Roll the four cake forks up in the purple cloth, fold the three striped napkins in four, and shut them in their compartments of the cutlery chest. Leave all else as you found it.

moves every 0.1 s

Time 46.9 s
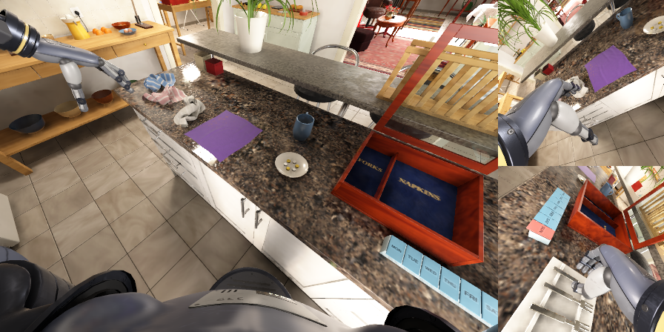C552 R669610245500600500440500580027t515526624i521568625m504568626r488568622l472571609e624538187 L408559356500600500439500421096t515512623i521394624m504394625r487393622l472396602e369555277 E506552

R499508500
hold
hold
hold
R500502500
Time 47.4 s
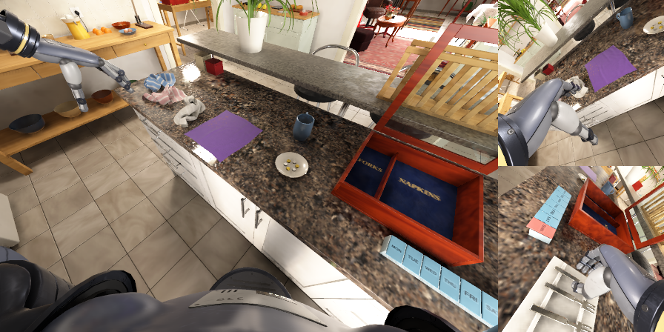C552 R669611245500600500440500580027t515526624i521568625m504568626r488568622l472571609e625539187 L408559356500600500439500421096t515512623i521394624m504394625r487393622l472396602e369555277 E506552

R501505500
R501508500
R500509499
R500509499
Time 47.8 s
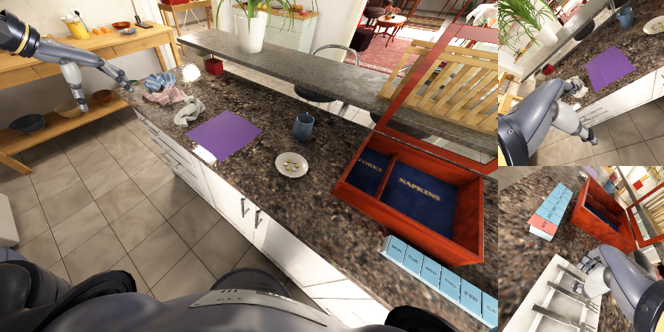C552 R669614245500600500440500580027t515526624i521568625m504568626r488568622l472571609e625540188 L408559356500600500439500421096t515512623i521394624m504394625r487393622l472396602e369555277 E506552

R500509499500501501500
R500508500
R500506500
R500503500
